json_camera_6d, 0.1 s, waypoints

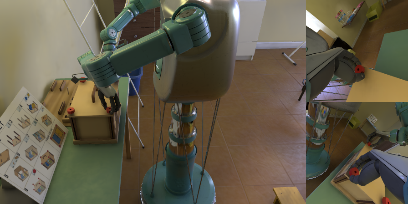R -198 -125 1345, 1 82 57, 11 57 -81, 24, tips 15 27 124, 24 66 125, 6 66 125. L -188 30 1125, 1 82 57, -83 -31 46, 24, tips 16 -28 124, 24 -67 125, 7 -67 125. Base. Camera 1597, -1 -82 -57
{"right": {"position": [-0.198, -0.125, 1.345], "rotation": [0.994, -0.066, 0.083, 0.106, 0.570, -0.815], "gripper": 0.024, "thumb": [0.015, 0.027, 0.124], "index": [0.024, 0.066, 0.125], "middle": [0.006, 0.066, 0.125]}, "left": {"position": [-0.188, 0.030, 1.125], "rotation": [-0.557, 0.477, -0.680, -0.830, -0.309, 0.464], "gripper": 0.024, "thumb": [0.016, -0.028, 0.124], "index": [0.024, -0.067, 0.125], "middle": [0.007, -0.067, 0.125]}, "base": [0.000, 0.000, 0.000]}

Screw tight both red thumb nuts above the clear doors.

{"right": {"position": [-0.196, -0.124, 1.345], "rotation": [0.995, 0.056, -0.084, -0.100, 0.568, -0.817], "gripper": 0.010, "thumb": [0.015, 0.029, 0.124], "index": [0.024, 0.065, 0.125], "middle": [0.006, 0.065, 0.124]}, "left": {"position": [-0.188, 0.029, 1.124], "rotation": [-0.721, 0.399, -0.567, -0.693, -0.404, 0.597], "gripper": 0.009, "thumb": [0.016, -0.030, 0.123], "index": [0.024, -0.066, 0.125], "middle": [0.007, -0.066, 0.125]}, "base": [0.000, 0.000, 0.000]}
